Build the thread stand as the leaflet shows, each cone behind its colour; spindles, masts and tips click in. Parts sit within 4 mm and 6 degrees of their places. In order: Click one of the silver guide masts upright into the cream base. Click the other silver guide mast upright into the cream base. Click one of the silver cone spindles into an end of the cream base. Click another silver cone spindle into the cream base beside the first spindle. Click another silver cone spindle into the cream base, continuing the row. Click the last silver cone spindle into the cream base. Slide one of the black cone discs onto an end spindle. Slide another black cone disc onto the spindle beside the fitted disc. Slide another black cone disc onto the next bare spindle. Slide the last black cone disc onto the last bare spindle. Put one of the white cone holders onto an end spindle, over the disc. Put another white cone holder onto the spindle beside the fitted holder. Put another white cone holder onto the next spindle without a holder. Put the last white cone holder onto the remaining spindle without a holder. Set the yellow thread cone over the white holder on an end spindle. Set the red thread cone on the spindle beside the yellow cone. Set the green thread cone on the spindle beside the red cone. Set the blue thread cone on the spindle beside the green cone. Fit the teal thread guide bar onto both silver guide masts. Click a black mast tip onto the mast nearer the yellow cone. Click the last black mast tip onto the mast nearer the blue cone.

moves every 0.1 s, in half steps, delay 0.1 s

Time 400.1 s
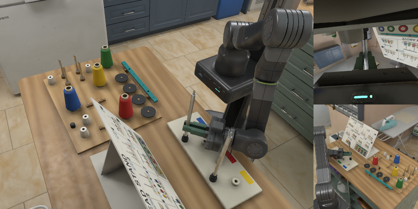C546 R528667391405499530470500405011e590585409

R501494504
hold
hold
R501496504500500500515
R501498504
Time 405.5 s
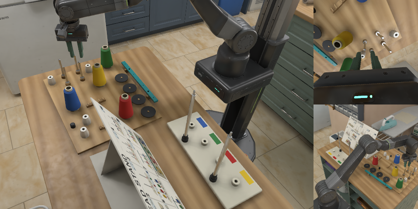C546 R424657470500600500400500498026e514575477

R505532496
R505550495
R503552497
R502540499498500501500
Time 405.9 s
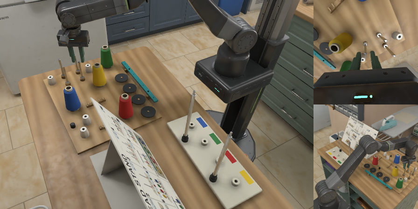C546 R425665469500600500400500498026e513576477

R502524501
hold
hold
hold
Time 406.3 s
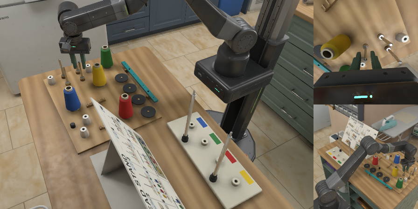C546 R425671469500600499400500498026e511578477

R502498499
hold
R505498496
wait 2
R502498499
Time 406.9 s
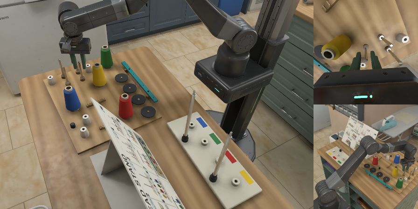C546 R425671469500600499400500498026e512578477

hold
R502498499500500500474
hold
hold
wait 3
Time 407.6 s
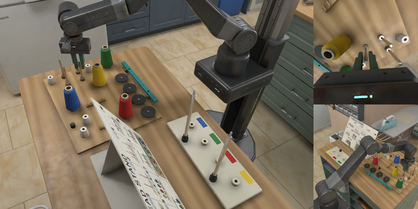C546 R425671469500600499400500498007e512578477

R502496499
R502484499
R504466499
R509442495500502500500
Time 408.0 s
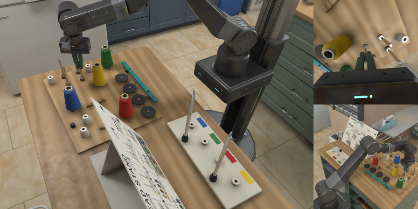C546 R425670469500600499400500498007e512578477

R514426492500504500500
R529414478500508500500
R546412463500512500500
R560420453502516499500
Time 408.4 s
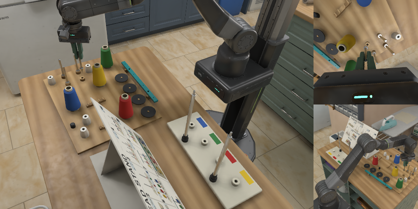C546 R428655466500600498400500502007e518571477

R568432446502518499500
R573442441500520500500
R576450438498520501500
R580456435499520498500
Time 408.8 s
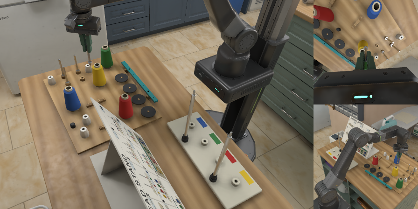C546 R442639454499600499401499515007e531560474

R582462434499522498500
R582468434500522500500
R584472434500520500500
R583476432500520500500
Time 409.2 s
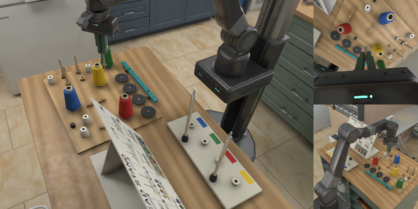C546 R459631440499600499405499531007e545552471

R583478432498522501500
R585482431498520499500
R585486431499520498500
R585490431500520500500
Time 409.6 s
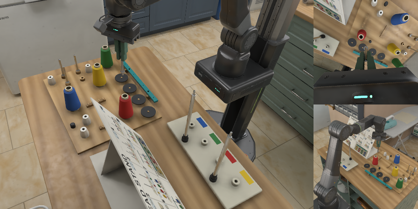C546 R478627424499600499411499546007e557547469

R585490431500520500500
R586492433499518498500
R583496432498518499500
R585500431498518501500
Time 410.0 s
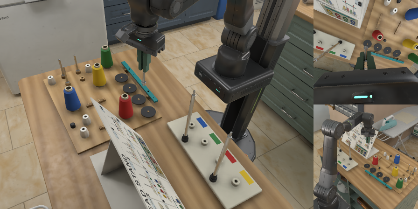C546 R496625408499600500419499559007e566545466

R586502433500518500500
R586504433499516498500
R583508432498516499500
R583510432498514501500
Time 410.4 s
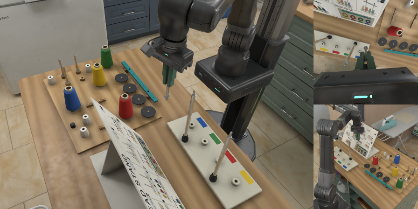C546 R515626393499600500428499569007e573545462

R584514434500514500500
R584518434500512500500
R582522434498510499500
R582526436498508499500
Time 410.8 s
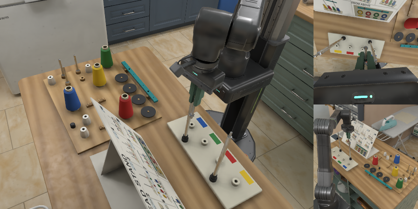C546 R533629377499600500436499576007e579547455

R580532437500508500500
R578538437
R575544440498502499500
R570554446
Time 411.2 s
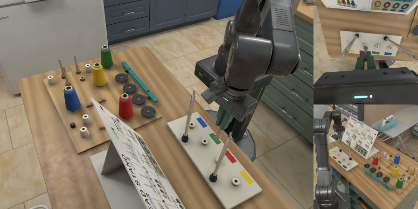C546 R551637362499600500440499580007e584551445

R565564449
R553576459
R539582469
R522568484
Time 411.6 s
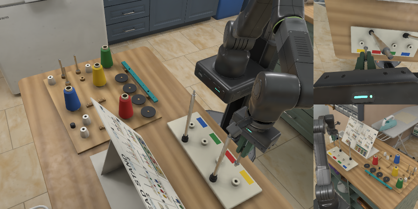C546 R565651350499600500440500580007e589558434

R509546495
R502522501
hold
hold
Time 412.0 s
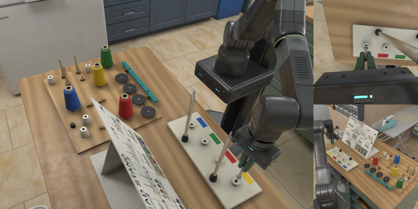C546 R568663348499600500440500580007e590563429

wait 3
R499496504
hold
R499498504
hold
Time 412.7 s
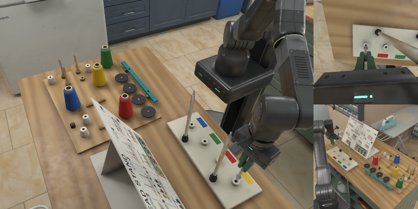C546 R568662348499600499440500580007e590562429

hold
R501508504
R501518504
R501520504
R501516504
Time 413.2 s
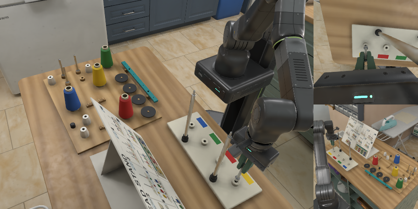C546 R568665348499600500440500580007e590563428

R501514502
R501516502
R501518502501500502500
R501518504
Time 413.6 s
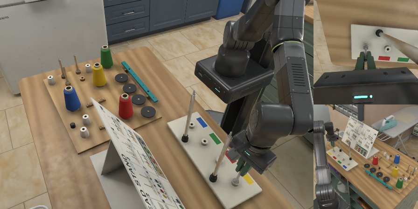C546 R568669348499600499440500580007e590564427

R501526504
R501532502
R501530504
R501526504
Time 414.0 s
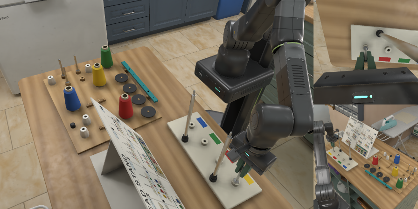C546 R568670348498600499440500580008e590565426

hold
hold
R501510504
R501502504
R501496504
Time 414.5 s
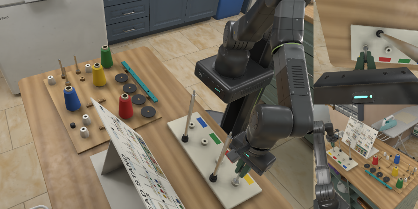C546 R568670348498600499440500580007e590565426

R501494504
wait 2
R501496504500500500517
R501498504
hold
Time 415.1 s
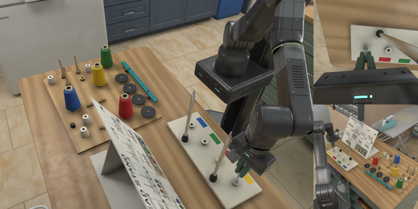C546 R568670348498600499440500580007e590565426

hold
R501496504
R503494503
R505484505
